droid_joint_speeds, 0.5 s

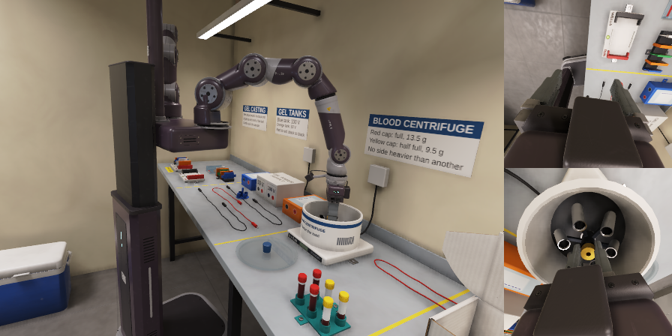R joints 52 60 18 82 0 20 1, 324 -529 101, 0 -1 -100, -80 -60 0, 26. L joints 62 6 30 120 0 24 8, 192 431 297, 0 0 -100, 94 -34 0, 94. Torso joints 865. Base. Camera -461 -993 464, 65 73 -23, 76 -65 5

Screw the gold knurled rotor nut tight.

[0.00, -0.01, 0.02, -0.01, -0.01, 0.00, 2.10, 1.00, 0.00, 0.00, 0.00, 0.00, 0.00, 0.00, 0.00, 0.00, 0.000, 0.000, 0.000, 0.000]
